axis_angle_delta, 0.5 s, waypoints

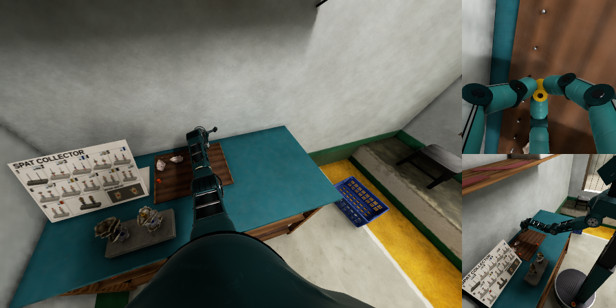R 745 105 76, 31 5 -95, -95 10 -30, 7, tips 0 -11 151, 12 7 152, -10 6 152. Base. Camera 107 -7 746, 64 -6 -77, -10 -100 0

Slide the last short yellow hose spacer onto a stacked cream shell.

position: -14.3 10.1 8.4; rotation: -0.11 0.42 0.90 9.4; gripper: 0.0; thumb: 0.0 1.2 -0.7; index: -2.0 -1.2 -1.3; middle: 1.9 -0.9 -1.2
base: 0.0 0.0 0.0
